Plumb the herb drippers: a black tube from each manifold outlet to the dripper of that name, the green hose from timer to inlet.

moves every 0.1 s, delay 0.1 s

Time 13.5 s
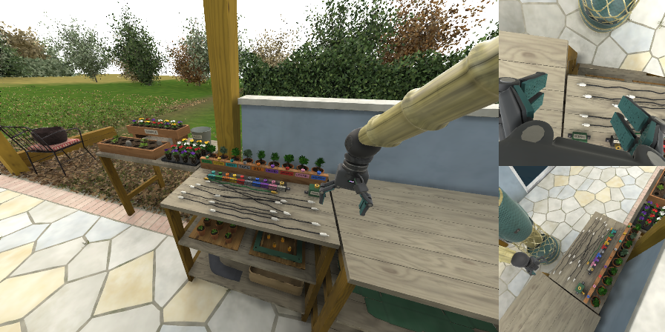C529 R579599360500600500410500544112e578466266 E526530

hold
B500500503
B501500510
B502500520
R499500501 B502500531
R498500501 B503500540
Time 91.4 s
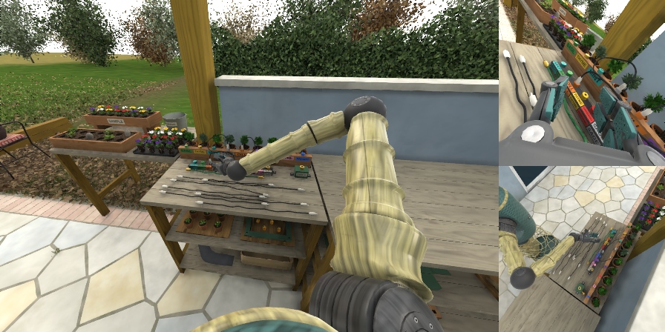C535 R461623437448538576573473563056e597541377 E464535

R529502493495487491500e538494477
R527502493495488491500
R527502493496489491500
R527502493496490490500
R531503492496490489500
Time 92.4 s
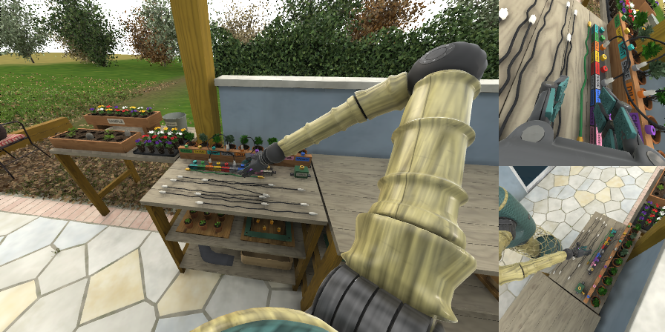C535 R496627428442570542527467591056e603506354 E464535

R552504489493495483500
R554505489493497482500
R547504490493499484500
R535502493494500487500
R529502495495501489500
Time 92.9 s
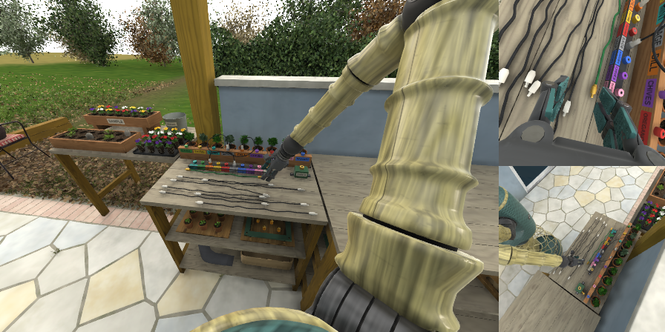C535 R524629422461588528510474596056e578480343 E464535

R526503495495501490500
R526502495495502491500
R526502495495502492500
R526502494495502492500
R526502494495503492500
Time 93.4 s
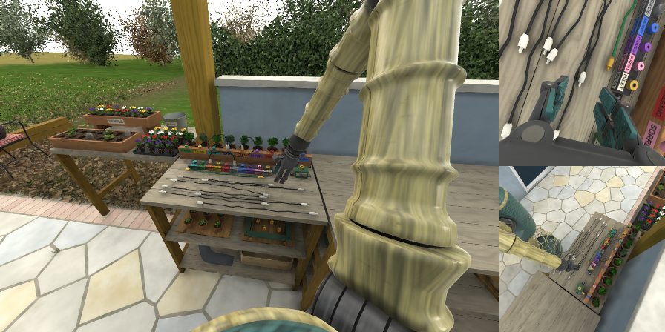C535 R540630419477595520508482598056e559474342 E464535

R524503494494503492500
R521505495494503493500
R519506496494503493500
R519506496494503493500
R522508495494503493500
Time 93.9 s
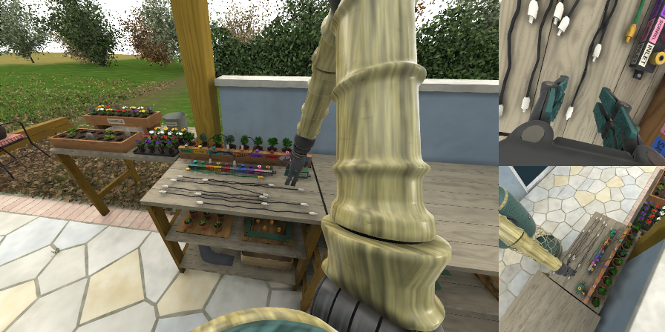C535 R552633416491599510512491599056e543475345 E464535

R526512493493504494500
R522511494494503495500
R511506497
hold
hold
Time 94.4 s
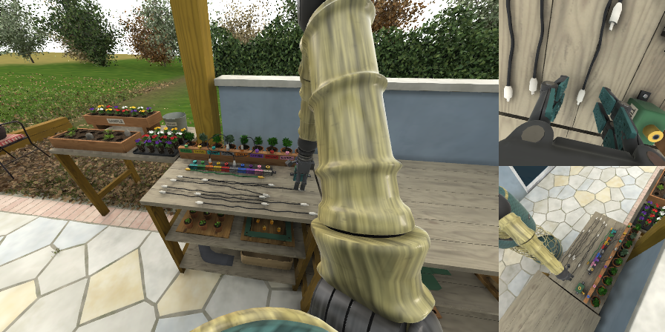C535 R563637413500600500516500599056e534480351 E464535

hold
hold
hold
R499500500
R499500501
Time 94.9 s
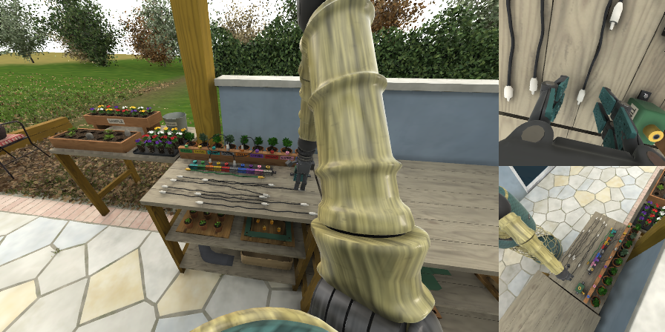C535 R563637413500600500516500599056e534480351 E464535

hold
hold
hold
R501515501500501500467
R501529503
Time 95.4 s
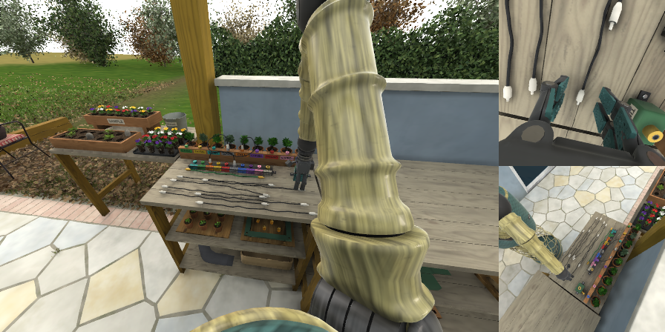C535 R563638413500600500516500599056e534481352 E464535

R502527504
R501516502
R499505499
hold
R499503500500500500490
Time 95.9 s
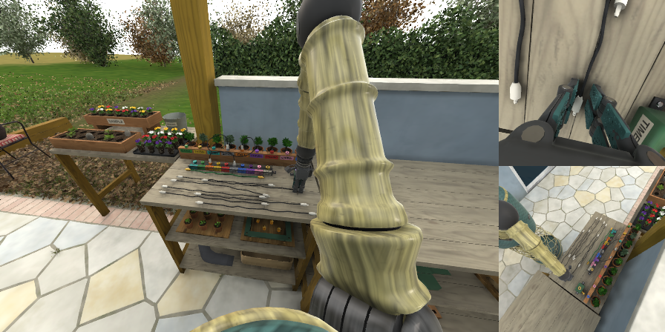C535 R564648415500600500517500598023e537487359 E464535

R499503500500500500490
R499503500500500500490
R500502500500500500493
R500502500500500500493
R500502500500500500494
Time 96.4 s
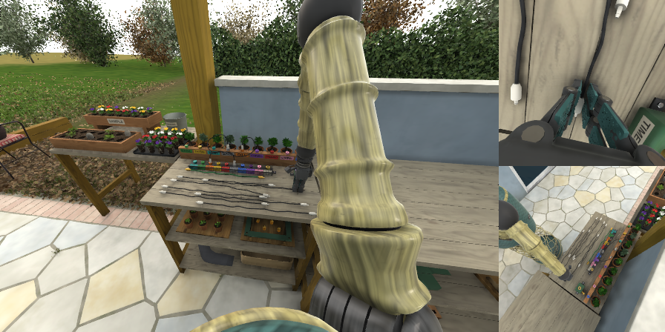C535 R564648415500600500517500599012e537487359 E464535

hold
hold
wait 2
R499489500501504501500
R498478501503508502500
R497476501506512503500
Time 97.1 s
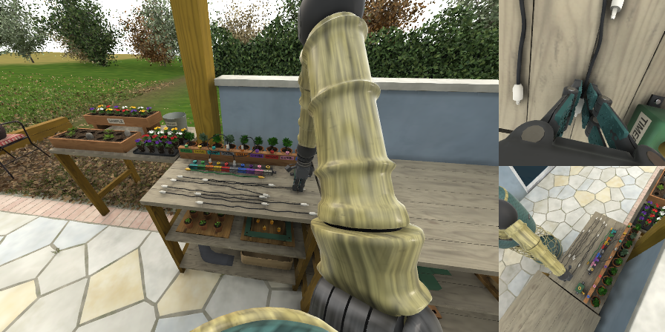C535 R563645414499600501522499598012e537486357 E464535

R496481501507514504500
R494485503508515505500
R493487505508516505500
R490488505508516504500
R488488506509516503500
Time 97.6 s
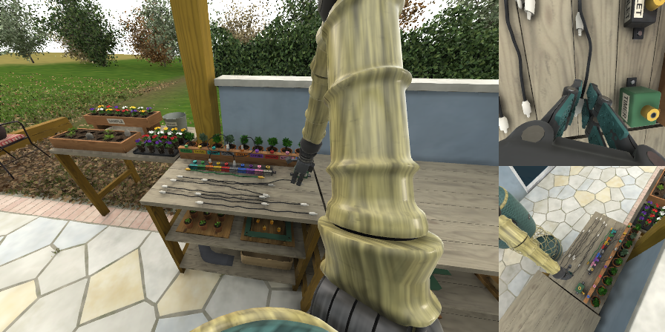C535 R560636417493598517548489587012e542477348 E464535

R486490507509516503500
R486492508509516504500
R485492508510516503500
R485492509510515503500
R484491509510515502500
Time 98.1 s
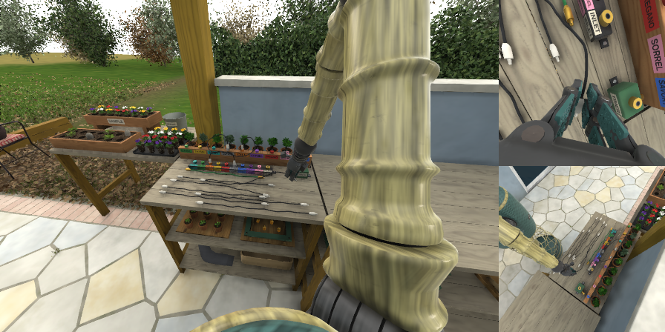C535 R553631421496593536573478565012e547473342 E464535

R484492509511515502500
R483491509511515502500
R483491509511514502500e524503499
R482490510512514502500e523506502
R481490510513514501500e520509506
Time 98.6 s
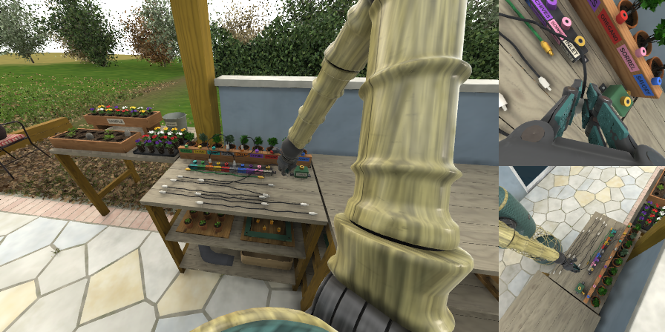C535 R544626427506584554589471536012e558472340 E464535

R481490510513513501500
R480490511513513501500
R478489513514512501500
R477489513515511501500
R476488513516510501500
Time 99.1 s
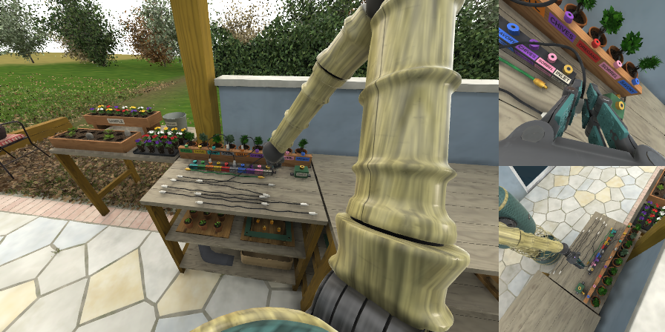C535 R532619434521567571595468502012e561478346 E464535

R475488513517508500500
R474487514517506501500e472510516
R473487514517505501500e471510515
R478489512515502501500e478510513
R484492509512500502500
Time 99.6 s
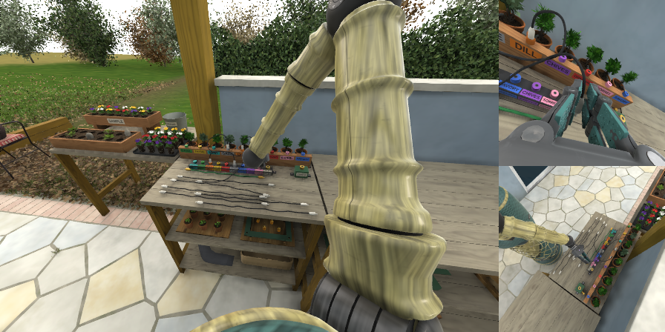C535 R518613441530543585594472481012e548483355 E464535

R486492508510500502500
R486493508509500501500
R487494509509499501500
R489494511509498502500
R490494512509498503500
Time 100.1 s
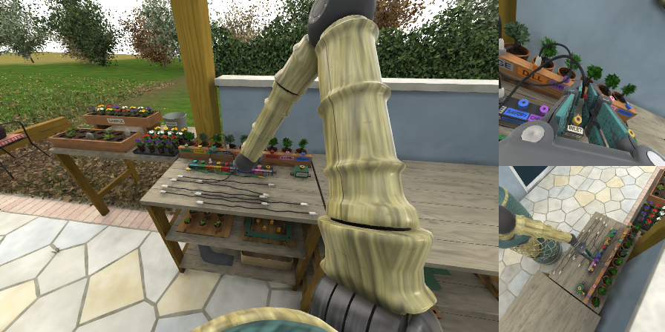C535 R512609446528529591595478478012e543487358 E464535

R490495512509498503500
R492496513508498503500e493509508
R495497514508497503500
R497497513508497503500
R498498514509497503500
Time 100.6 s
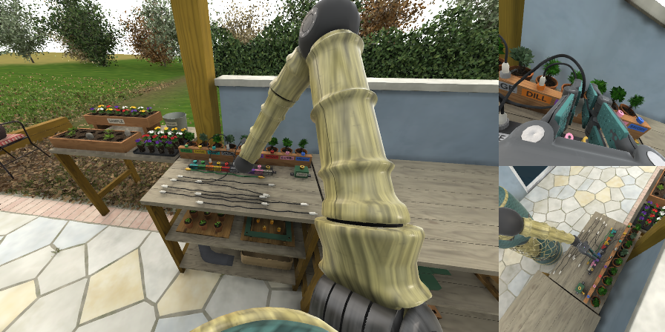C535 R507607454522515596597488479012e541493364 E464535

R499499515508497504500
R500500514507496504500
R501499514508496504500e517516513
R501500516507497504500e527521515
R504501528505498503500
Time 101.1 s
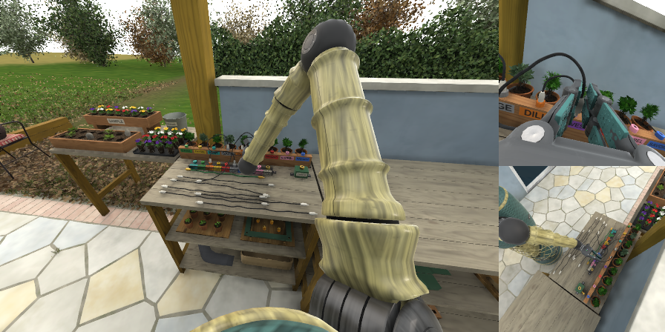C535 R507607462516503599599497484012e545499369 E464535

R505502538503498502500
R503501529
R502499514
R501498504
hold
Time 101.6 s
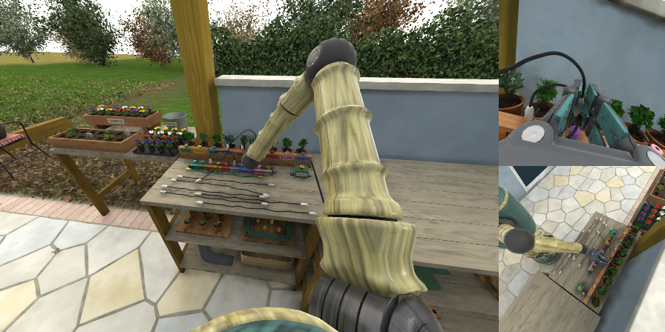C535 R509607476514500599599500486012e550507374 E464535

hold
hold
hold
hold
R499499499
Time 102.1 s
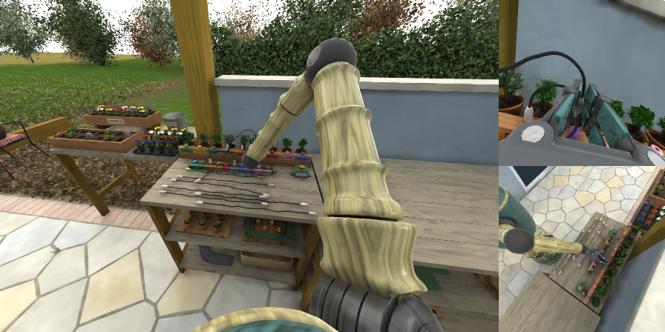C535 R509607475514500599599500486012e550507374 E464535

hold
hold
R497499478
R496499458
R506497456e523495494
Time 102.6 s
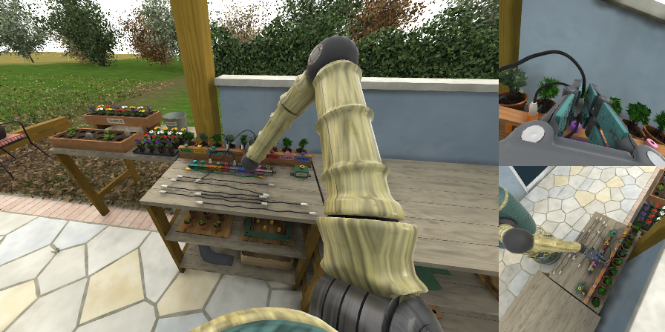C535 R508607466514500599599500486012e551505372 E464535

R519498465e537500495
R534501482
R540501499
R530499517
R516499530e506505502
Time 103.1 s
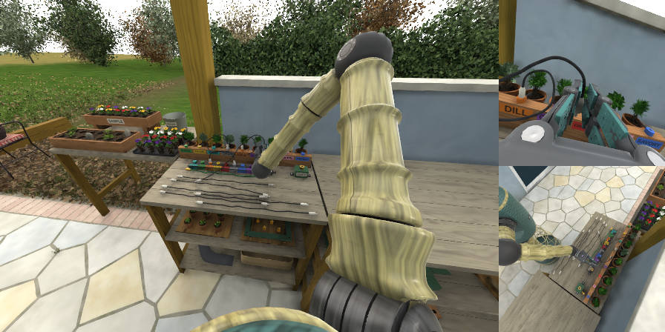C535 R524607461514500599599500486012e569505370 E464535

R501500534e493506506
R489500531e487507508
R479499520e482506508
R471499509e478504507
R468499504
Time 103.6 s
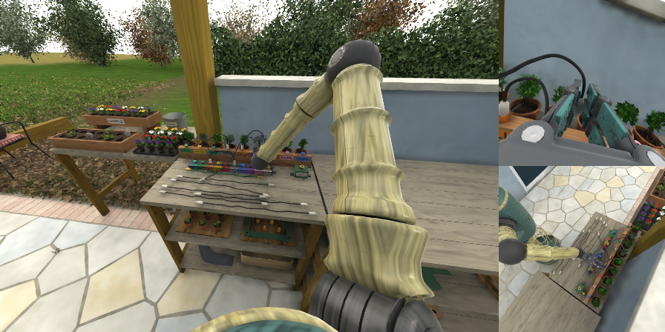C535 R519607474514500599599500486012e564508373 E464535

R471499503
R483500501
R494500500
R498499500
hold
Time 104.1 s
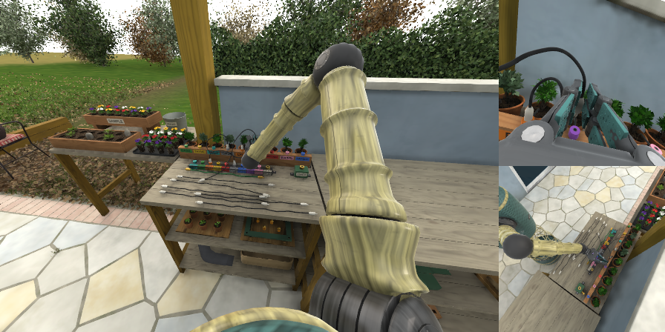C535 R509607475514500599599500486012e556509375 E464535

hold
hold
R502500499
hold
R501499500
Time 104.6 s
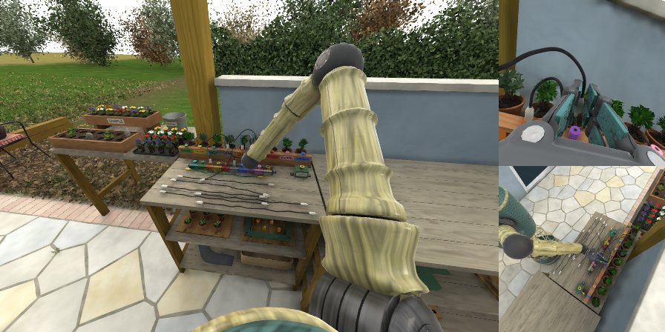C535 R509607475514500599599500486012e556509375 E464535

hold
hold
hold
hold
hold
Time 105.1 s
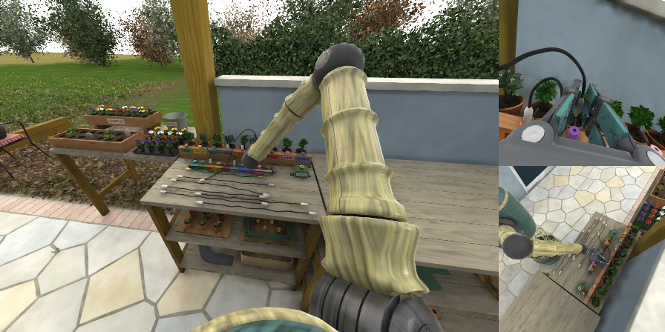C535 R510607475514500599599500486012e556509375 E464535

hold
R504515497
R508529496e495517511
R506526501
R502514506
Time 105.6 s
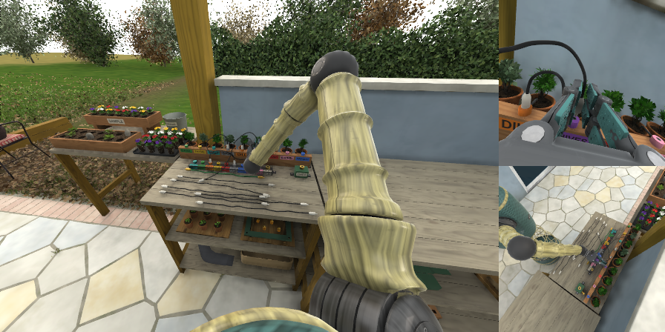C535 R512615475514500599599500486012e556513377 E464535

R501505505
R502502502
R501502502
R498503503
R498507502
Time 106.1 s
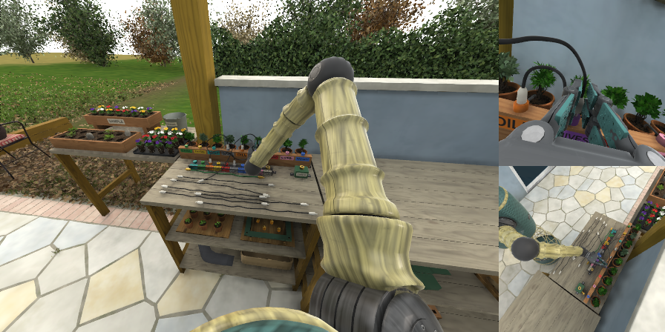C535 R512617477514500599599500486012e554517380 E464535

R500512500
R501516500498500500500
R501518500
R501519499499500500500
R501518499500500500500e507516507
